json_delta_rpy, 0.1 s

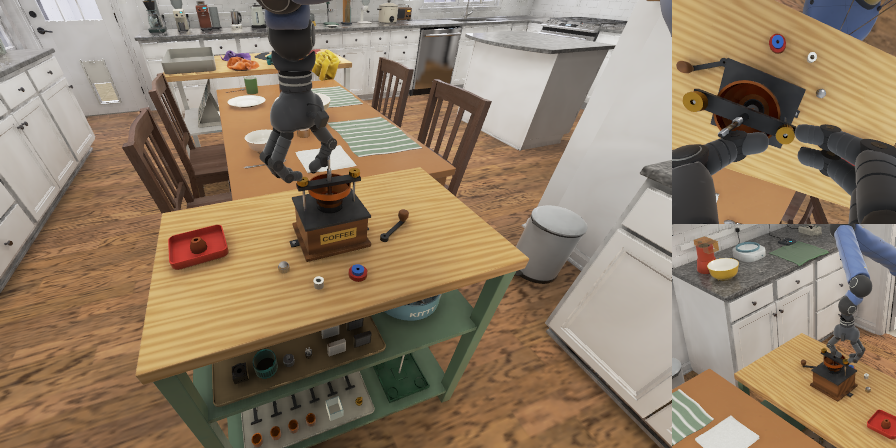R 745 40 194, 0 0 -100, -57 82 0, 31, tips 0 -29 159, 15 22 158, -15 28 160. Base. Head -3 38. Camera 143 -7 526, 79 -3 -62, -4 -100 0

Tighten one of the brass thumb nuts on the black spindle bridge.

{"arm": {"position": {"x": -1.1, "y": -0.6, "z": 12.2}, "grip": 0.24, "index": {"index_x": 0.0, "index_y": -2.5, "index_z": 0.9}}}
